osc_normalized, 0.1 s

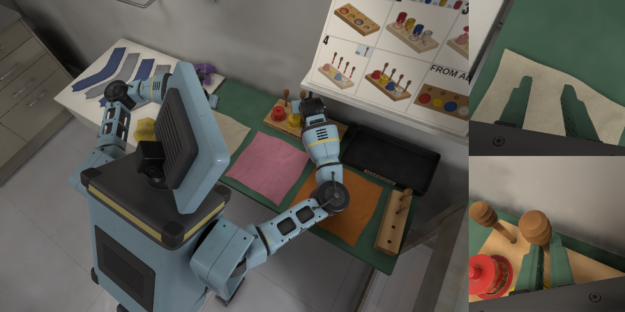R 751 -143 894, 61 42 -68, 57 -82 0, 9. L 565 184 898, 42 9 -90, 21 -98 0, 34. Base. Camera 22 -441 1813, 35 38 -85, 54 -83 -15

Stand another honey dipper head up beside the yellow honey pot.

[0.000, 0.000, -0.003, 0.000, 0.000, 0.000, 0.90, 0.000, 0.000, 0.000, 0.000, 0.000, 0.000, 0.37, 0.000, 0.000, 0.000]
